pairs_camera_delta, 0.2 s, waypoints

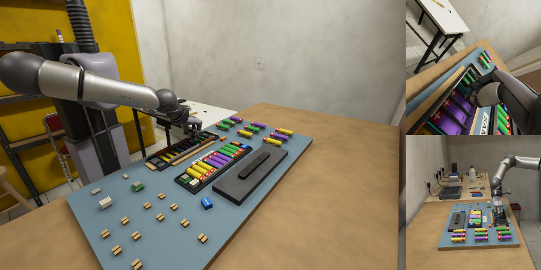R -37 16 674, 8 88 47, 68 -40 62, 0, tips 12 34 104, 19 44 105, 5 44 105, -9 36 46. Base. Camera 350, -4 -90 -44

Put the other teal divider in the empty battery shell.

position x=+0 y=+1 z=+1 thumb thumb_x=+0 thumb_y=-1 thumb_z=+0 index index_x=+0 index_y=+1 index_z=+0 middle middle_x=+0 middle_y=+1 middle_z=+0 ring ring_x=+0 ring_y=+0 ring_z=+0 | base forward=+0 left=+0 turn_left=+0.0
